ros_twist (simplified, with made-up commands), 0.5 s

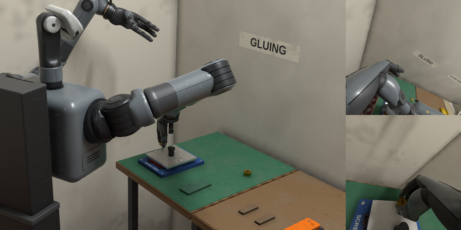R 537 -90 70, -1 -1 -100, 80 60 -1, 18, tips 17 29 123, 25 64 124, 6 61 125, -13 42 57. L 580 20 477, -21 -90 -39, -95 10 29, 96, tips 17 13 122, 29 -106 123, 6 -107 125, -18 -107 121. Camera -1000 -973 866, 82 45 -36, 49 -87 3

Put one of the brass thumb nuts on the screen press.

right_twist: {linear: {x: -0.003, y: 0.001, z: -0.008}, angular: {x: 0.00, y: -0.01, z: 0.00}}
right_gripper: {position: 0.003}
right_thumb: {thumb_x: 0.000, thumb_y: 0.000, thumb_z: 0.000}
right_index: {index_x: 0.000, index_y: 0.000, index_z: 0.000}
right_middle: {middle_x: 0.000, middle_y: 0.000, middle_z: 0.000}
right_ring: {ring_x: 0.000, ring_y: 0.000, ring_z: 0.000}
left_twist: {linear: {x: 0.000, y: 0.000, z: 0.000}, angular: {x: 0.00, y: 0.00, z: 0.00}}
left_gripper: {position: 0.096}
left_thumb: {thumb_x: 0.000, thumb_y: 0.000, thumb_z: 0.000}
left_index: {index_x: 0.000, index_y: 0.000, index_z: 0.000}
left_middle: {middle_x: 0.000, middle_y: 0.000, middle_z: 0.000}
left_ring: {ring_x: 0.000, ring_y: 0.000, ring_z: 0.000}
